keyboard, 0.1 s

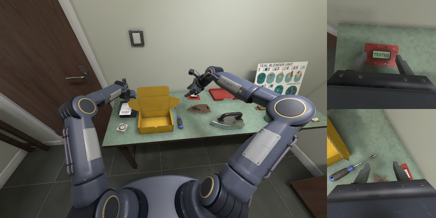R 165 467 591, -40 83 40, 37 -25 89, 59. L -272 599 670, -3 87 50, 100 0 6, 75. Base. Camera 646, 0 74 68, 100 0 0

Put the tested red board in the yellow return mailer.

L> f6 w3
